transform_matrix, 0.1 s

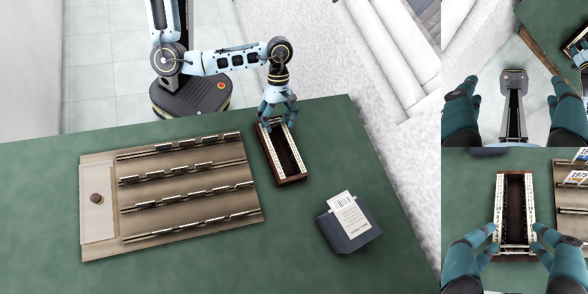R 556 -319 72, 44 -37 -82, -64 -77 0, 56, tips 19 -36 131, 19 36 131, -19 36 131, -19 -36 131. L 494 -4 336, 0 0 -100, 0 -100 0, 112, tips 19 66 131, 19 -66 131, -19 -66 131, -19 66 131. Base. Camera 556 -771 759, -14 38 -92, 84 54 10
right matrix: 0.624 -0.644 0.442 0.556 -0.528 -0.765 -0.369 -0.319 0.576 -0.003 -0.818 0.072; gripper: 0.056; thumb: 0.019 -0.036 0.131; index: 0.019 0.036 0.131; middle: -0.019 0.036 0.131; ring: -0.019 -0.036 0.131
left matrix: 1.000 0.000 -0.003 0.494 0.000 -1.000 0.002 -0.004 -0.003 -0.002 -1.000 0.336; gripper: 0.112; thumb: 0.019 0.066 0.131; index: 0.019 -0.066 0.131; middle: -0.019 -0.066 0.131; ring: -0.019 0.066 0.131
base: 0.000 0.000 0.000

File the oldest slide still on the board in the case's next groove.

right thumb: 0.019 -0.037 0.131
left matrix: 1.000 0.000 -0.001 0.494 0.000 -1.000 0.001 -0.004 -0.001 -0.001 -1.000 0.336
